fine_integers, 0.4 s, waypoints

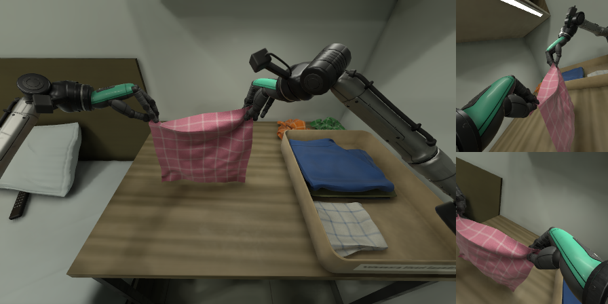R 577 -51 1047, 14 37 -92, 97 15 21, 0, tips 15 46 123, 22 54 127, 2 49 125, -12 47 122, -28 49 109. L 575 200 1041, 10 -60 -80, -47 68 -56, 0, tips 13 -44 124, 22 -48 125, 5 -49 127, -13 -47 122, -27 -49 109. Base. Head 0 32. Camera 155 0 1283, 76 0 -65, 0 -100 0
57730,-5135,104744,-18777,-22829,-5811,0,1475,4629,12332,2209,5361,12658,234,4911,12481,-1206,4706,12186,-2790,4914,10875,57480,19991,104067,7578,-28170,9766,0,1314,-4430,12381,2198,-4812,12499,484,-4901,12683,-1284,-4726,12163,-2738,-4941,10943,0,0,0,-3,5606

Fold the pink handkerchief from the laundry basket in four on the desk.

53419,-5110,101954,-18885,-22818,-4902,0,1973,7972,10348,1851,2842,11429,491,3835,11949,-1206,4706,12189,-2708,4980,10870,53201,19986,101194,7538,-28141,9774,0,2029,-8009,10254,1794,-2673,11408,525,-3576,11875,-1284,-4721,12164,-2742,-4987,10944,5,9,-1,-3,5616
